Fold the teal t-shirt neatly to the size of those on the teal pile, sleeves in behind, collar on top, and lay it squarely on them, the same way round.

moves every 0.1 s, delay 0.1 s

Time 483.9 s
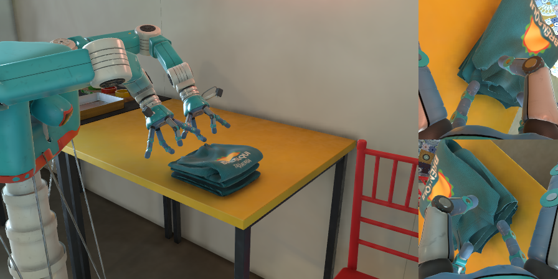C521 R475607525549577459451563560040t500474623i594500611m500527623r404500609e443538480 L497607552540577450558436449040t500527623i596500608m500473623r403500608e443546640

R508489490503499500500 L511486494500501503500
R511496485503499500500r499500499 L516493491499502503500
R513497482503498499500 L517494490499502503500
R513496483503498499500 L516494491499501502500
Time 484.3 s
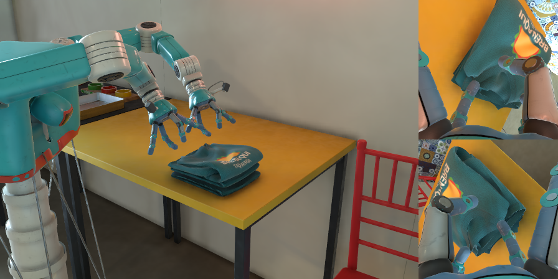C521 R479604520550579464450560562040t500474623i594500611m500527623r406500610e444535472 L503604548536578449559438447040t500527623i596500608m500473623r403500608e446545635

R512495483503499499500r498500498 L516494491499502502500
R512496484504499499500r498500497 L516495491499502503500
R513496483504499499500r497500497 L516495491499502503500r500500499
R513495483503499499500i503500497 L516495490499502502500
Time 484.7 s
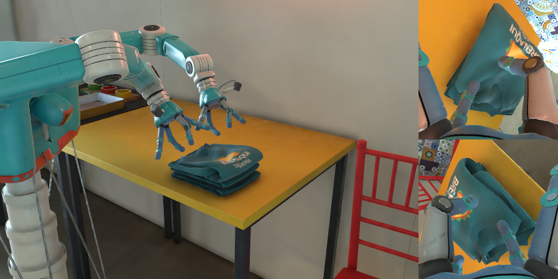C521 R484603513552580469450558564040t500474623i594500611m500527623r406500611e444534465 L509602544532579447559440447040t500527623i596500608m500473623r404500608e449547631

R513495483503499499500 L516494490499502502500
R513496484504499499500 L516495491499502502500r499500499
R513496484504499499500 L516495491499502502500
R513495484504499499500 L516495491
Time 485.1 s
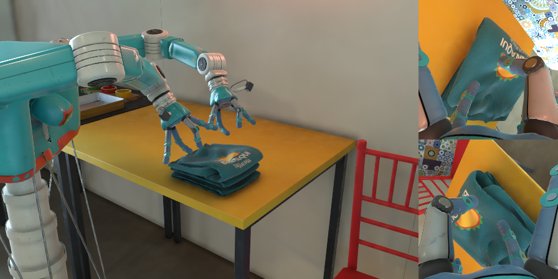C521 R490602505553580474449555567040t500474623i593500611m500527623r406500610e444533453 L517600539527579445559441445040t500527623i596500608m500473623r407500611e453550621

R512495484504499499500 L516494491500502501500
R512496483504499499500 L516494491499502502500
R512496483503499499500 L516494491499502502500
R510496487502499499500 L513496493
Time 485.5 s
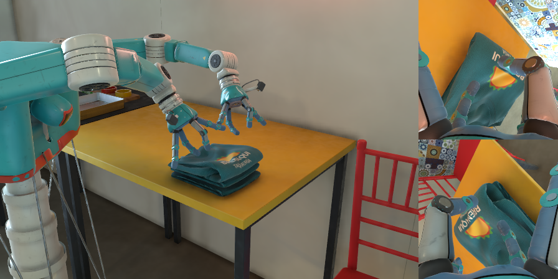C521 R496601498555581479449552569040t500474623i593500611m500527623r406500610e443534444 L525598535523579444559442444040t500527623i596500608m500473623r407500611e455552611

L506497496
R500498499501500500500 L500498499500500500500
hold
L499498500
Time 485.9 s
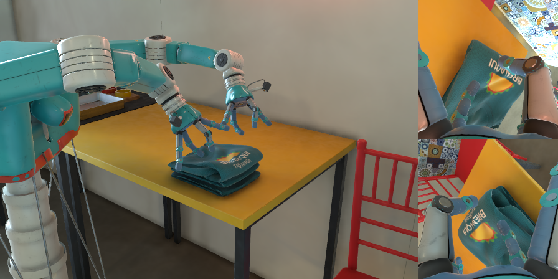C521 R497601496555581481449551569040t500474623i593500611m500527623r406500610e443534442 L526598534523579444559443444040t500527623i596500608m500473623r407500611e456553608

R503499500498500500500 L501499497500499499500
R510499501496501502500 L504501492502497498500
R514500501495501503500 L506503487503496498500
R516500501494501503500 L507502485503496498500
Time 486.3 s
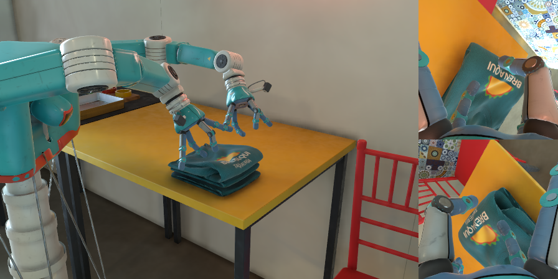C521 R500601496553582477448553568040t500474623i593500611m500527623r406500610e443534444 L527599532526580445560443444040t500527623i596500608m500473623r407500611e456553606

R516500501494501502500e502501518 L506503486503496497500
R515500501494501502500 L506503486503496497500
R516500501494501503500 L506502486503496497500
R516500500494501503500 L506502486503496497500
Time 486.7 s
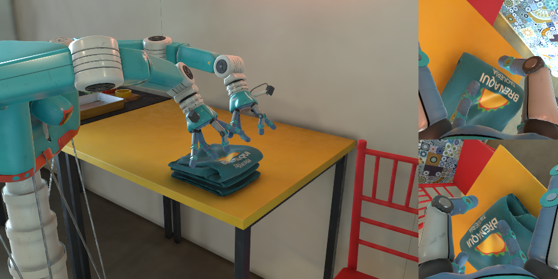C521 R507602496549581469447556564040t500474623i593500611m500527623r406500610e445535452 L530601526532581450561443445040t500527623i596500608m500473623r407500611e457552598

R512501500495501502500 L505504489
R504505501r498500499 L502507495501499499500r501500500
R500508501r496500497 L499508498r497500497
R499509501r496500496 L499509500
